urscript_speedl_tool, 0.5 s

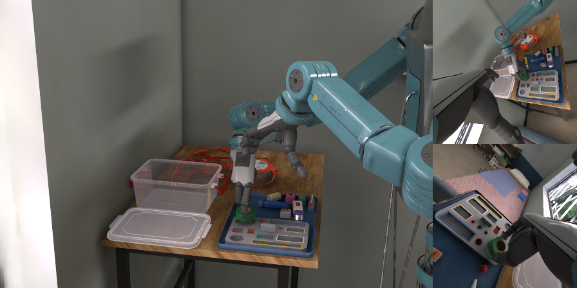R 73 544 1223, 2 100 9, -20 9 -98, 23, tips 15 21 124, 16 73 125, 6 45 63. L 118 374 1031, 0 100 0, 56 0 -83, 96, tips 15 36 106, 21 -129 107, 4 -130 108. Base. Camera 598, 0 30 95, 100 -1 0

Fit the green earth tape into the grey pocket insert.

speedl(in_tool([-0.001, 0.002, 0.009, 0.00, 0.00, 0.00]), a=5) # right
rq_move(236) # right
set_thumb([0.000, 0.000, 0.000]) # right
set_index([0.000, 0.000, 0.000]) # right
set_middle([0.000, 0.000, 0.000]) # right
speedl(in_tool([0.000, 0.000, 0.000, 0.00, 0.00, 0.00]), a=5) # left
rq_move(0) # left
set_thumb([0.000, 0.000, 0.000]) # left
set_index([0.000, 0.000, 0.000]) # left
set_middle([0.000, 0.000, 0.000]) # left
set_base([0.000, 0.000, 0.000])
